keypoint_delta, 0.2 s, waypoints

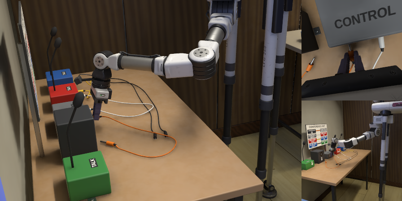R -248 657 1349, -23 97 -9, -31 1 95, 14. Base. Camera 703, -2 41 91, 100 5 0

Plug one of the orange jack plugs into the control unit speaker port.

R495500498494500512502500486 B500500500
